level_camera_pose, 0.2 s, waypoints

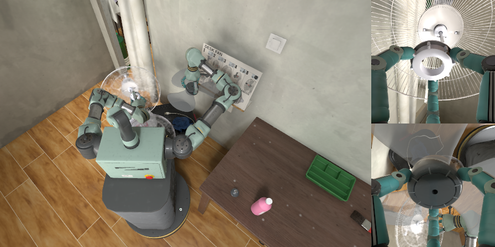R 43 949 884, 0 100 1, -65 1 -76, 73, tips 0 -43 146, 40 24 146, -37 23 146. L -359 1148 966, -36 27 89, -70 56 -45, 60, tips 0 36 146, 33 -20 146, -33 -20 146. Base. Camera 1949, 0 84 54, 100 0 0
R511737471500600501435501424073t500500500i500500500m500500500 L410787491464527589430556455060t500500500i500500500m500500500 B500500500

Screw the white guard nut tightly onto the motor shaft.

R511737471500600501435501424058t500534488i454476478m545477476 L406790492464527589430555455045t500466485i458524475m541526475
